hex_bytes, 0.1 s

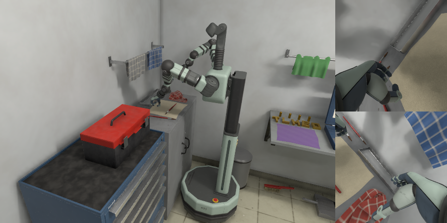R 98 644 1948, 0 100 0, -94 0 35, 81, tips 13 -10 103, 18 89 104, 3 90 105, -11 90 102. L -87 783 1700, 0 100 -1, 91 -1 -41, 14, tips 14 -21 90, 14 -57 91, 5 -37 62, -9 -34 56. Base. Camera 1734, 1 44 90, 100 -2 0

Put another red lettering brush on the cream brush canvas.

80080080080080080000080080080080080080080080080080080080073F75A80C7E7803829D35800800800800800800800800800800800800800800800
